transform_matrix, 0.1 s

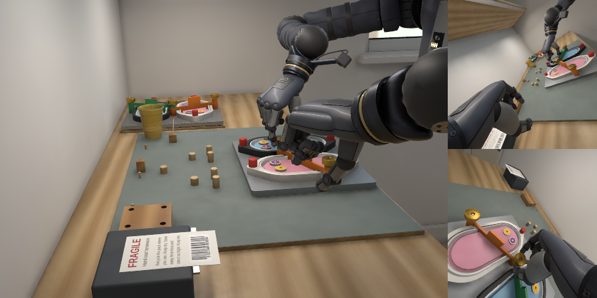R 479 8 72, 0 -1 -100, 83 55 -1, 18, tips 15 24 124, 15 69 125, 6 45 64, -10 43 56, -22 41 51. L 525 366 147, 19 -36 -91, -42 81 -41, 22, tips 15 -21 124, 15 -72 125, 6 -43 74, -10 -40 66, -22 -39 59. Base. Camera 683 868 360, -8 -94 -33, -99 10 -3
right matrix: -0.552 0.834 0.000 0.479 0.833 0.552 -0.010 0.008 -0.009 -0.005 -1.000 0.072; gripper: 0.018; thumb: 0.015 0.024 0.124; index: 0.015 0.069 0.125; middle: 0.006 0.045 0.064; ring: -0.010 0.043 0.056; little: -0.022 0.041 0.051
left matrix: -0.888 -0.417 0.193 0.525 -0.459 0.810 -0.364 0.366 -0.005 -0.412 -0.911 0.147; gripper: 0.022; thumb: 0.015 -0.021 0.124; index: 0.015 -0.072 0.125; middle: 0.006 -0.043 0.074; ring: -0.010 -0.040 0.066; little: -0.022 -0.039 0.059
base: 0.000 0.000 0.000

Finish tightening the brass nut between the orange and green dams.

right matrix: -0.834 0.551 -0.003 0.478 0.551 0.834 -0.004 0.008 0.000 -0.005 -1.000 0.072; index: 0.015 0.070 0.125; middle: 0.006 0.043 0.072; ring: -0.010 0.042 0.060; little: -0.021 0.039 0.056
left thumb: 0.015 -0.020 0.124; index: 0.016 -0.073 0.125; middle: 0.006 -0.044 0.074; little: -0.021 -0.039 0.060
